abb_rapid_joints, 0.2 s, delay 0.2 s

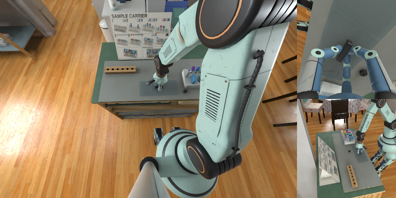R joints -16 26 121 -6 25 22, 375 117 855, 0 0 -100, 100 -1 0, 10, tips 0 -19 146, 9 5 144, -8 5 144. Torso joints 270. Base. Camera 29 208 1493, 36 -2 -93, -4 -100 0
MoveAbsJ [-16.5,26.0,121.4,-6.2,24.9,22.2], vmax, fine, tool0;
g_MoveTo 9.8;
Set_thumb [0.0,-19.0,146.4];
Set_index [8.8,5.3,143.9];
Set_middle [-7.7,5.4,143.8];
Set_torso [269.7];
Set_base [0.0,0.0,0.0];

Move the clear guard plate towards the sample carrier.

MoveAbsJ [-16.4,26.8,121.3,-6.3,24.3,22.4], vmax, fine, tool0;
g_MoveTo 0.0;
Set_thumb [0.0,-16.9,145.2];
Set_index [9.3,4.4,143.5];
Set_middle [-8.2,4.1,143.3];
Set_base [0.0,0.2,0.0];
